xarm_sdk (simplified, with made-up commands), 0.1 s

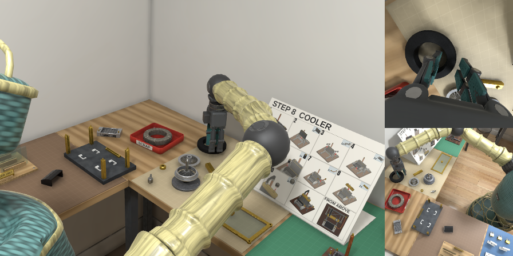R 953 -264 40, 0 0 -100, -92 -39 0, 42. Camera -397 -453 820, 87 18 -47, 23 -97 6
arm.set_servo_cartesian([953.1, -263.6, 39.7, 179.7, -0.1, -67.1])
arm.set_gripper_position(321)

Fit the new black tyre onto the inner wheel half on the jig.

arm.set_servo_cartesian([953.4, -264.1, 32.2, 179.8, -0.1, -67.1])
